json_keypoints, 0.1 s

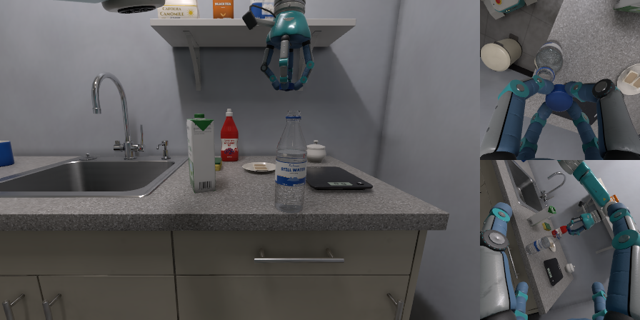R 332 -70 321, 15 99 -7, 96 -13 26, 126, tips 0 -73 123, 72 0 123, 0 72 123, -72 0 123. L 541 329 266, 0 0 -100, -44 90 0, 24, tips 0 17 121, 18 0 122, 0 -20 122, -19 0 122. Camera 142 66 209, 69 69 -22, 71 -71 0
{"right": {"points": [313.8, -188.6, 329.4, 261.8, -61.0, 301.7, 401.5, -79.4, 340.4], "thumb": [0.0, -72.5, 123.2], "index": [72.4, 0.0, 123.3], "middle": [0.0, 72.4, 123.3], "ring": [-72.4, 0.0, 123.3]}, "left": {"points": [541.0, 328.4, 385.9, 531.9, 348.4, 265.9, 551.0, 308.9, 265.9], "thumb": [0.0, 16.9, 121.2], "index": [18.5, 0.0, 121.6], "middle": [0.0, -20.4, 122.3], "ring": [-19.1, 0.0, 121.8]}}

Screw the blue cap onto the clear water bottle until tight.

{"right": {"points": [313.8, -188.4, 329.3, 261.9, -60.8, 301.6, 401.6, -79.3, 340.3]}, "left": {"points": [535.7, 307.8, 375.4, 527.7, 320.0, 255.4, 542.8, 294.8, 255.5], "thumb": [0.0, -7.1, 106.1], "index": [-16.5, -1.0, 94.6], "middle": [0.0, 17.0, 92.7], "ring": [15.9, -1.0, 94.8]}}
